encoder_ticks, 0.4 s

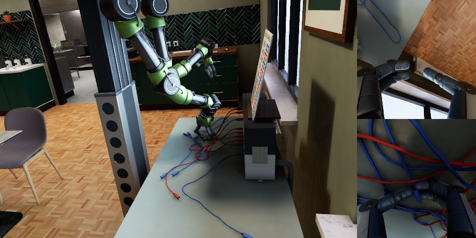R joints -52 19 46 36 -80 73, 296 142 -1, 0 -14 -99, 87 -49 6, 6, tips 0 -14 126, 12 5 129, -12 13 130. L joints 46 -3 121 -34 -95 -115, 316 540 272, 15 5 -99, -46 89 -2, 24, tips 0 21 130, 12 -20 130, -12 -20 130. Torso joints 784. Base. Camera 510 -1214 679, -24 90 -36, 97 21 -11
1454,2268,2566,2453,1142,2880,6,0,-14,126,12,5,129,-12,13,130,2572,2013,3422,1662,970,739,24,0,21,130,12,-20,130,-12,-20,130,784,0,0,2048

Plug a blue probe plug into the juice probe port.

1453,2269,2558,2452,1146,2880,0,0,-3,120,12,-3,124,-12,4,125,2572,2013,3424,1661,969,739,24,0,21,130,12,-19,130,-12,-20,130,783,0,0,2048
